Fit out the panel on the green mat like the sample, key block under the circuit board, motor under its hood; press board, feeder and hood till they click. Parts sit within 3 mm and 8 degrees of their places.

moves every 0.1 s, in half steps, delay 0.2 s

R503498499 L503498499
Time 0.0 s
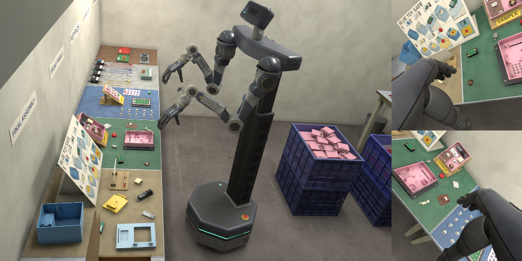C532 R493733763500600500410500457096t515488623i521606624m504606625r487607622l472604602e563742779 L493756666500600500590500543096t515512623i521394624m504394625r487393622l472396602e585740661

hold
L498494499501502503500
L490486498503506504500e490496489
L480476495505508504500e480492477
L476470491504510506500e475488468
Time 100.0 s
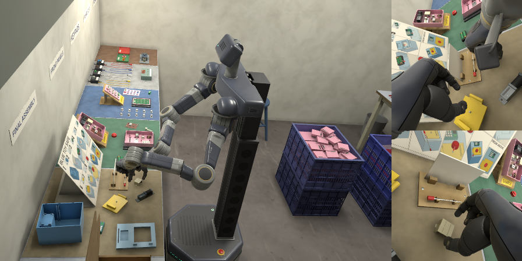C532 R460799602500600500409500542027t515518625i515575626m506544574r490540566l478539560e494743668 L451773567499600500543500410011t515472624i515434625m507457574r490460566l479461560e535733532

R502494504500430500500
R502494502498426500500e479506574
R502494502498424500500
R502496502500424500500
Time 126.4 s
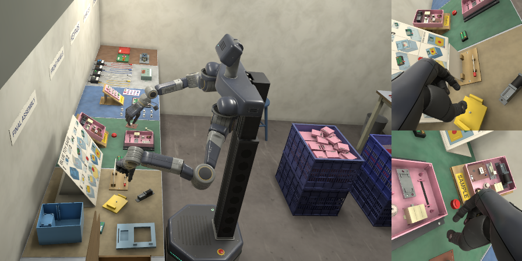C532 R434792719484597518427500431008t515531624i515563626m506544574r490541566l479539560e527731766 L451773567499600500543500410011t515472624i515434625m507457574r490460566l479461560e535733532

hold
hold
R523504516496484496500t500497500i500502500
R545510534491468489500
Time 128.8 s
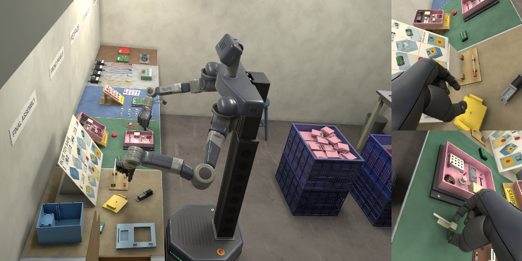C532 R456809734500600500476500403011t515528624i515565626m506544574r490540566l479539560e533737764 L451773567499600500543500410011t515472624i515434625m507457574r490460566l479461560e535733532

hold
Rt500504500i500496500
Rt500506500i500494500
hold
Rt500505500i501494500
Rt500505500i501494500
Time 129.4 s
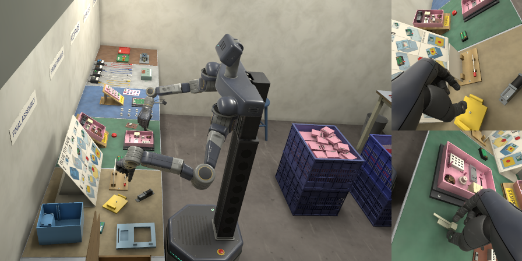C532 R456809734500600500476500403007t515531624i515562626m506544574r490540566l479539560e533738764 L451773567499600500543500410011t515472624i515434625m507457574r490460566l479461560e535733532

Rt500501499i500497499
Rt501506498i501493497m500500499r500500499l500500499
Rt501511496i502489495m500500497r500500497l500500497
Rt502515495i503486495l501500497
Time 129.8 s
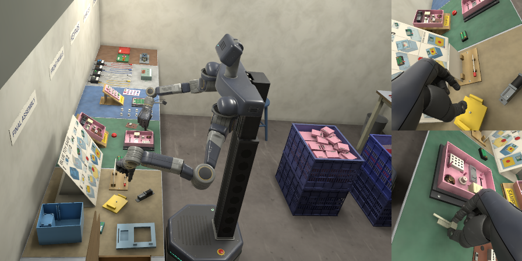C532 R456809734500600500476499403002t515534625i516558626m506544574r490541566l479539560e533738764 L451773567499600500543500410011t515472624i515434625m507457574r490460566l479461560e535733532

Ri502487495m500500497r500500497
R502496500m500500497r500500497l501501498
R500476496500504500500m500500497l501500498
R499454488500512500500m500500497r500500497l500500498
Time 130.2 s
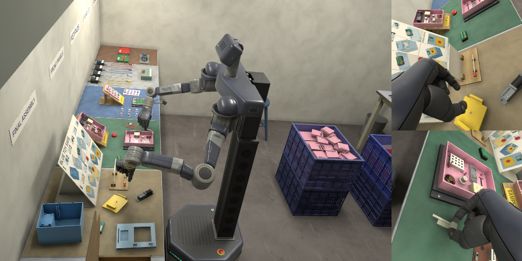C532 R456809734500600500476500403000t515535624i517557625m506544571r490540563l479539557e533738764 L451773567499600500543500410011t515472624i515434625m507457574r490460566l479461560e535733532

R493438467500532500500m500500497r500500497l500500498
R487434445500552500500e527478516
R484448430500562500500m500500497r500501497l500501498
R482464426500564500500
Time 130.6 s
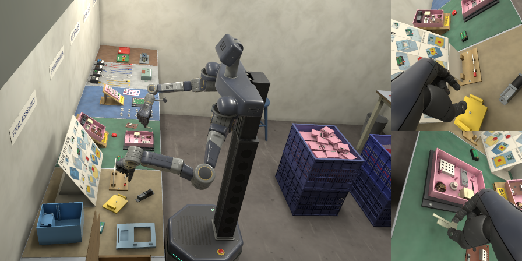C532 R455800731500600500465500406000t515535624i516557625m506544568r490540560l479540554e536736766 L451773567499600500543500410011t515472624i515434625m507457574r490460566l479461560e535733532

R482478426500564500500e501530484
R482486426498566500500m500501498r500501499l500501499e498570460
R480494426498568500500e484576448
R478504428500570500500e469574439
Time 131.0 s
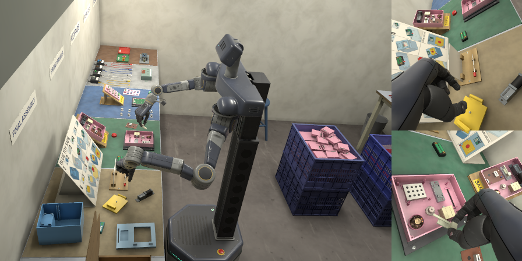C532 R451792715500600501426501432000t515535624i516557625m507544565r490541557l478541552e539735766 L451773567499600500543500410011t515472624i515434625m507457574r490460566l479461560e535733532

R480520432500566502500m500500499r499501499l500500499e466574431
R486538449500550502500
R493546469502532500500
R497538488502516500500
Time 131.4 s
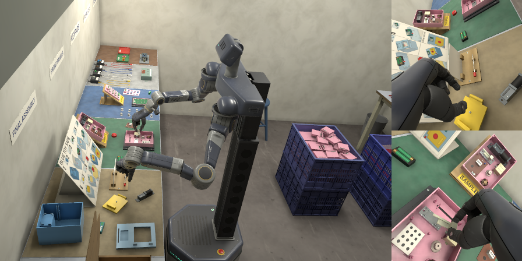C532 R446793699500600499403500476001t515535624i516557625m507545563r490542557l478542551e534751753 L451773567499600500543500410011t515472624i515434625m507457574r490460566l479461560e535733532

R502524498
hold
R502502502
hold
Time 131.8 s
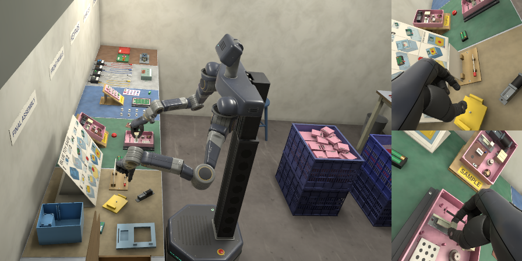C532 R445801695500600500400500491001t515535624i516557625m507545563r490542556l478542551e533758746 L451773567499600500543500410011t515472624i515434625m507457574r490460566l479461560e535733532

hold
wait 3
R502498504
hold
hold
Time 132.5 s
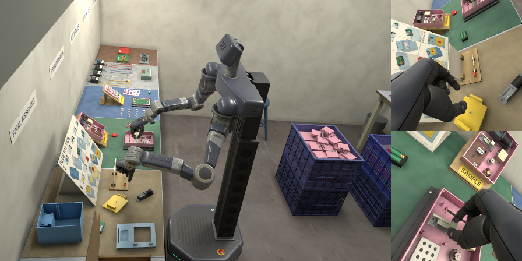C532 R445801695500600500400500491001t515535624i516557625m507545563r490542556l478542551e533758746 L451773567499600500543500410011t515472624i515434625m507457574r490460566l479461560e535733532

R502500500
hold
R502500500500502500500
R502500498500508502500
R502502498500510502500
R502504500
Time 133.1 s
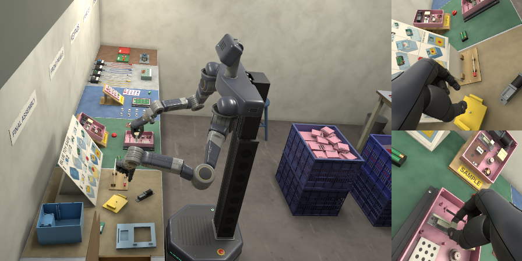C532 R445801695500600500400500492001t515535624i516557625m507545563r490542556l478542551e534758746 L451773567499600500543500410011t515472624i515434625m507457574r490460566l479461560e535733532

R502506500
R502508500
R502508502
R502506502
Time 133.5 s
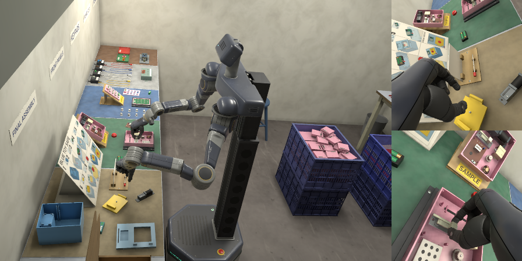C532 R445803695499600500400499496001t515535624i516557625m507545563r490542556l478542551e534760744 L451773567499600500543500410011t515472624i515434625m507457574r490460566l479461560e535733532

hold
R502500500
R502500500
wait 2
Rt501509497i501492497
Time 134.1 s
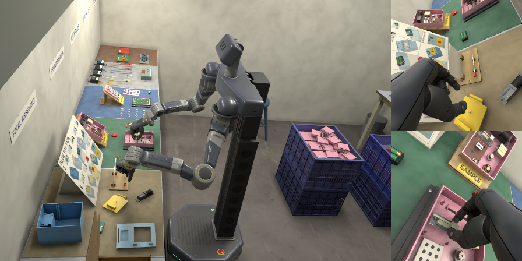C532 R445804695499600500400499496001t515535624i516557625m507545563r490542556l478542551e535760744 L451773567499600500543500410011t515472624i515434625m507457574r490460566l479461560e535733532

Rt500501500i500499500
Rt500499500i500501500
Rt500497500i500502500
Rt500496500i499503500
Rt500495500i499506500m500500502r500499501l500499501
Rt500497500m500501504r501497503
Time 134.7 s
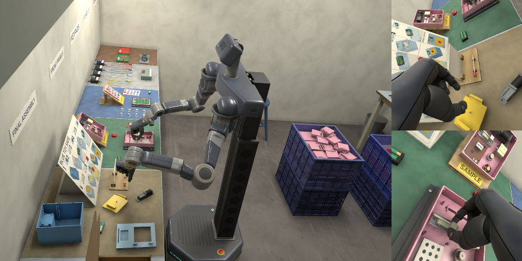C532 R445804695499600500400499496004t515533624i516559626m507545563r490542556l478542551e535760744 L451773567499600500543500410011t515472624i515434625m507457574r490460566l479461560e535733532

Rm500500505r500498506l501498505
Rm500498507l501499504
Rm500498506r500500503
R501492506m499500503r500500502l501499503
